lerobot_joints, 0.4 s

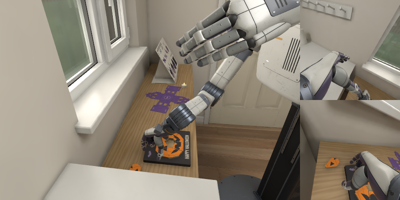R joints 28 2 -46 87 -15 -96 98, 568 -30 790, 17 18 -97, 63 -78 -4, 43, tips 15 7 124, 15 86 125, 6 44 74, -10 40 66, -21 39 59. L joints 74 58 -30 136 67 -90 106, 473 171 1268, 38 -66 -65, -89 -44 -8, 96, tips 15 12 123, 21 -106 124, 4 -106 125, -13 -107 122, -28 -104 102. Torso joints 710. Base. Camera 627 504 1355, -11 -85 -51, -99 15 -5
{"right_j1.pos": 28.0, "right_j2.pos": 2.2, "right_j3.pos": -46.4, "right_j4.pos": 87.0, "right_j5.pos": -14.9, "right_j6.pos": -95.6, "right_j7.pos": 97.6, "right_grip.pos": 45, "right_thumb_x.pos": 15.2, "right_thumb_y.pos": 6.6, "right_thumb_z.pos": 123.9, "right_index_x.pos": 14.9, "right_index_y.pos": 86.2, "right_index_z.pos": 125.2, "right_middle_x.pos": 6.3, "right_middle_y.pos": 43.6, "right_middle_z.pos": 74.3, "right_ring_x.pos": -9.6, "right_ring_y.pos": 39.8, "right_ring_z.pos": 65.7, "right_little_x.pos": -21.4, "right_little_y.pos": 39.1, "right_little_z.pos": 59.3, "left_j1.pos": 73.8, "left_j2.pos": 57.9, "left_j3.pos": -30.1, "left_j4.pos": 135.7, "left_j5.pos": 66.6, "left_j6.pos": -90.1, "left_j7.pos": 106.3, "left_grip.pos": 100, "left_thumb_x.pos": 15.0, "left_thumb_y.pos": 12.0, "left_thumb_z.pos": 123.1, "left_index_x.pos": 21.1, "left_index_y.pos": -105.6, "left_index_z.pos": 124.2, "left_middle_x.pos": 4.0, "left_middle_y.pos": -106.2, "left_middle_z.pos": 125.3, "left_ring_x.pos": -12.6, "left_ring_y.pos": -106.9, "left_ring_z.pos": 121.5, "left_little_x.pos": -28.2, "left_little_y.pos": -104.4, "left_little_z.pos": 102.2, "t1.pos": 710.0, "forward.pos": 0.0, "left.pos": 0.0, "turn_left.pos": 0.0}

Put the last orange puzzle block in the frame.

{"right_j1.pos": 30.5, "right_j2.pos": 7.5, "right_j3.pos": -46.5, "right_j4.pos": 78.1, "right_j5.pos": -5.3, "right_j6.pos": -62.8, "right_j7.pos": 86.5, "right_grip.pos": 45, "right_thumb_x.pos": 15.1, "right_thumb_y.pos": 6.0, "right_thumb_z.pos": 123.9, "right_index_x.pos": 15.0, "right_index_y.pos": 86.6, "right_index_z.pos": 125.2, "right_middle_x.pos": 6.3, "right_middle_y.pos": 43.6, "right_middle_z.pos": 74.4, "right_ring_x.pos": -9.6, "right_ring_y.pos": 39.7, "right_ring_z.pos": 65.6, "right_little_x.pos": -21.0, "right_little_y.pos": 39.1, "right_little_z.pos": 58.5, "left_j1.pos": 73.7, "left_j2.pos": 58.0, "left_j3.pos": -30.0, "left_j4.pos": 135.7, "left_j5.pos": 66.7, "left_j6.pos": -90.0, "left_j7.pos": 106.3, "left_grip.pos": 100, "left_thumb_x.pos": 15.0, "left_thumb_y.pos": 12.0, "left_thumb_z.pos": 123.1, "left_index_x.pos": 21.1, "left_index_y.pos": -105.6, "left_index_z.pos": 124.2, "left_middle_x.pos": 4.0, "left_middle_y.pos": -106.2, "left_middle_z.pos": 125.3, "left_ring_x.pos": -12.6, "left_ring_y.pos": -106.9, "left_ring_z.pos": 121.5, "left_little_x.pos": -28.2, "left_little_y.pos": -104.3, "left_little_z.pos": 102.2, "t1.pos": 709.9, "forward.pos": -0.2, "left.pos": 0.1, "turn_left.pos": 0.0}
